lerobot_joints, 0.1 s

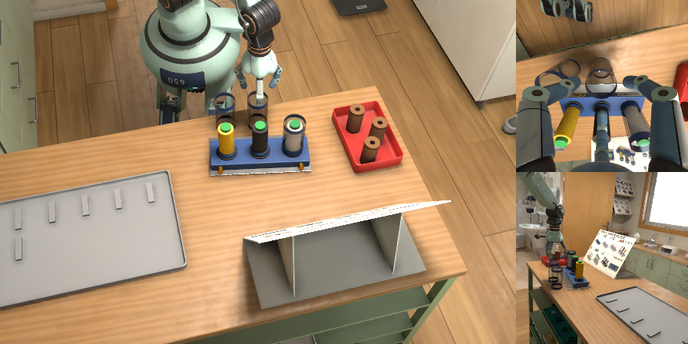R joints -45 6 119 -8 50 -19, 271 268 145, 0 0 -100, 37 93 0, 71, tips 0 -43 147, 38 21 147, -37 22 147. Torso joints 269. Base. Camera 1308 361 1276, -56 -5 -83, -10 99 1
{"j1.pos": -44.7, "j2.pos": 5.9, "j3.pos": 118.7, "j4.pos": -7.6, "j5.pos": 49.9, "j6.pos": -19.2, "grip.pos": 50, "thumb_x.pos": 0.0, "thumb_y.pos": -43.4, "thumb_z.pos": 146.7, "index_x.pos": 37.7, "index_y.pos": 21.3, "index_z.pos": 147.0, "middle_x.pos": -37.1, "middle_y.pos": 22.0, "middle_z.pos": 146.8, "t1.pos": 268.7, "forward.pos": 0.0, "left.pos": 0.0, "turn_left.pos": 0.0}

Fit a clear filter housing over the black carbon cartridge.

{"j1.pos": -44.6, "j2.pos": 5.9, "j3.pos": 118.6, "j4.pos": -7.6, "j5.pos": 49.9, "j6.pos": -19.3, "grip.pos": 49, "thumb_x.pos": 0.0, "thumb_y.pos": -43.8, "thumb_z.pos": 146.7, "index_x.pos": 38.2, "index_y.pos": 21.2, "index_z.pos": 146.9, "middle_x.pos": -36.9, "middle_y.pos": 21.8, "middle_z.pos": 146.8, "t1.pos": 268.7, "forward.pos": -0.1, "left.pos": 0.2, "turn_left.pos": 0.0}
